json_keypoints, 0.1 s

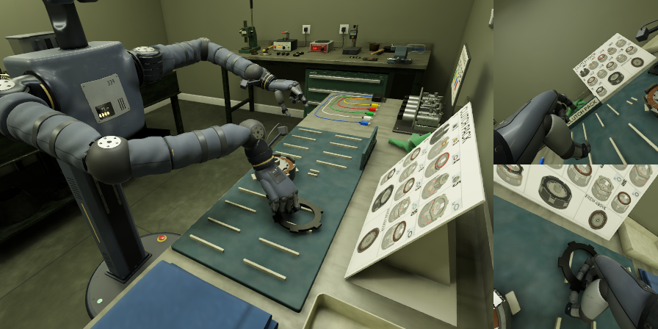R 646 32 15, -12 11 -99, 93 -34 -15, 12, tips 17 27 106, 18 65 108, 6 43 74, -10 40 66, -21 40 59. L 563 405 153, 56 -12 -82, -80 17 -57, 47, tips 15 -4 123, 15 -89 124, 6 -44 74, -10 -40 66, -22 -39 60. Base. Camera 856 -522 513, -41 75 -52, 89 45 -6
{"right": {"points": [660.6, 18.9, 133.8, 631.6, 37.7, 17.8, 661.3, 27.0, 13.0], "thumb": [17.3, 27.0, 106.2], "index": [17.5, 64.6, 107.6], "middle": [6.3, 43.4, 74.3], "ring": [-9.7, 40.5, 65.8], "little": [-21.0, 39.5, 59.4]}, "left": {"points": [495.8, 419.0, 252.0, 535.7, 410.5, 134.2, 589.8, 398.7, 172.7], "thumb": [15.1, -4.1, 123.1], "index": [14.6, -89.3, 124.3], "middle": [6.4, -43.7, 74.2], "ring": [-9.9, -40.1, 65.8], "little": [-21.5, -38.7, 59.7]}, "base": [0.0, 0.0, 0.000]}

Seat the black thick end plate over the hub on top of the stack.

{"right": {"points": [660.7, 18.8, 133.8, 633.2, 37.1, 17.6, 659.9, 27.4, 13.3], "thumb": [17.3, 30.8, 106.2], "index": [17.6, 64.7, 108.1], "middle": [6.3, 43.3, 73.8], "ring": [-9.7, 40.5, 65.9], "little": [-20.7, 39.5, 59.3]}, "left": {"points": [495.8, 418.9, 252.0, 535.8, 410.4, 134.3, 589.7, 398.7, 172.6], "thumb": [15.2, -4.0, 123.1], "middle": [6.4, -43.8, 74.0], "ring": [-10.0, -40.1, 65.6], "little": [-21.3, -38.7, 59.7]}, "base": [-0.1, 0.0, 0.000]}
